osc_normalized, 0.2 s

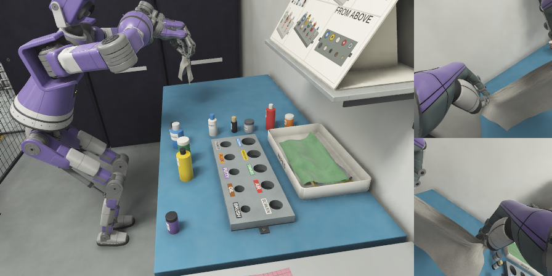R 544 -75 258, 29 0 -96, 96 0 29, 0, tips 9 49 121, 21 47 125, 4 63 124, -13 51 122. L 544 104 257, 29 0 -96, -96 -1 -29, 0, tips 18 -47 121, 23 -59 126, 4 -53 123, -12 -52 122. Base. Camera 519 -1300 597, 5 85 -52, 99 -11 -8

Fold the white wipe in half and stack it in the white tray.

[0.000, 0.000, 0.000, 0.000, 0.000, 0.000, 1.00, 0.000, 0.000, 0.000, 0.000, 0.000, 0.000, 0.000, 0.000, 0.000, 0.000, 0.000, 0.000, 0.000, 0.000, 0.000, 0.000, 0.000, 0.000, 1.00, 0.000, 0.000, 0.000, 0.000, 0.000, 0.000, 0.000, 0.000, 0.000, 0.000, 0.000, 0.000, 0.064, -0.186, 0.003]
